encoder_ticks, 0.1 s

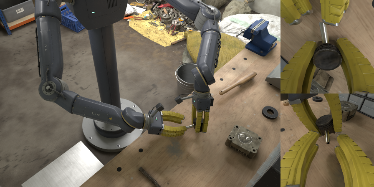R joints 54 24 -68 72 -66 25 -73, 758 30 933, 44 86 -24, 89 -46 0, 36. L joints 76 21 -87 69 -130 71 -87, 794 93 913, 37 -20 -91, -80 42 -42, 39. Camera 1182 -435 1824, -57 34 -75, 51 86 0
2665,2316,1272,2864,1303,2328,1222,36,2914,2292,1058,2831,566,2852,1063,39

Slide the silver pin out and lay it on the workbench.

2664,2284,1301,2805,1316,2401,1140,30,2914,2293,1058,2831,567,2852,1062,30
